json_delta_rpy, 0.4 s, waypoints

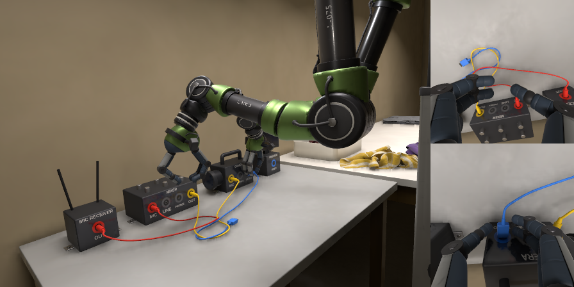R 539 -96 58, 12 8 -99, -13 99 6, 33, tips 0 -25 146, 12 24 147, -12 24 146. L 401 331 151, 0 0 -100, 34 94 0, 24, tips 0 21 130, 12 -20 130, -12 -20 131. Base. Camera -209 768 385, 73 -66 -18, -68 -73 -7

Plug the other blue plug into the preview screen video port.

{"right": {"position": {"x": -9.5, "y": -0.3, "z": 10.7}, "rotation": {"roll": -0.2, "pitch": -0.7, "yaw": -0.4}, "grip": 0.25, "thumb": {"thumb_x": 0.0, "thumb_y": 0.5, "thumb_z": -0.1}, "index": {"index_x": 0.0, "index_y": -0.8, "index_z": 0.1}, "middle": {"middle_x": 0.0, "middle_y": -1.0, "middle_z": 0.0}}, "left": {"position": {"x": 0.6, "y": -0.1, "z": -0.1}, "rotation": {"roll": -0.1, "pitch": 0.0, "yaw": -0.4}, "thumb": {"thumb_x": 0.0, "thumb_y": 0.1, "thumb_z": -0.1}, "index": {"index_x": 0.0, "index_y": 0.8, "index_z": -0.1}, "middle": {"middle_x": 0.0, "middle_y": -0.1, "middle_z": -0.1}}, "base": {"forward": 0.1, "left": 0.0, "turn_left": 0.0}}
